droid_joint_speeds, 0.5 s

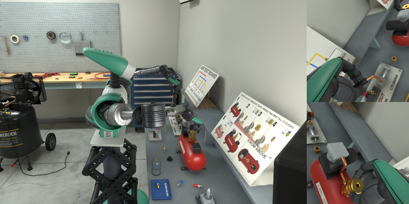R joints 121 48 -120 116 -103 43 -137, 485 -89 203, -1 0 -100, 85 53 -1, 28, tips 15 25 124, 25 67 125, 6 69 125, -10 40 61, -21 39 55. L joints 84 91 -64 113 101 -68 -7, 442 351 302, 1 0 -100, -87 50 -1, 8, tips 15 -35 123, 23 -58 125, 6 -58 125, -10 -43 56, -22 -42 51. Torso joints 300. Base. Camera 184 -1119 818, 6 93 -37, 100 -6 0

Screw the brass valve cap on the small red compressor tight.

[-0.11, -0.56, 0.18, -0.14, -0.18, 1.29, 2.13, 1.00, 0.008, 0.015, -0.012, -0.001, -0.006, -0.003, 0.000, -0.010, -0.006, 0.000, 0.002, -0.005, -0.001, 0.002, -0.005, 0.00, 0.00, 0.00, 0.01, 0.00, -0.01, 0.01, 1.00, 0.000, 0.000, 0.000, 0.000, 0.000, 0.000, 0.000, 0.000, 0.000, 0.000, 0.000, 0.000, 0.000, 0.000, 0.000, -0.001, 0.000, 0.000, 0.000]
